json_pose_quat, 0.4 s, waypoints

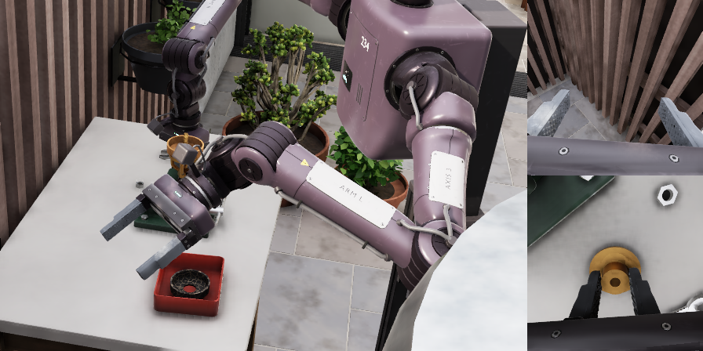R 405 -283 832, 0 0 -100, 64 -77 0, 30. L 579 359 1092, 80 37 -47, 42 -91 0, 98. Base. Camera 662 1371 1839, -22 -83 -51, -97 21 9
{"right": {"position": [0.405, -0.283, 0.832], "rotation": [0.000, 0.940, 0.340, -0.002], "gripper": 0.030}, "left": {"position": [0.579, 0.359, 1.092], "rotation": [0.111, -0.837, -0.185, -0.503], "gripper": 0.098}, "base": [0.000, 0.000, 0.000]}

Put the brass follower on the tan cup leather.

{"right": {"position": [0.405, -0.283, 0.838], "rotation": [0.001, 0.940, 0.340, -0.001], "gripper": 0.000}}
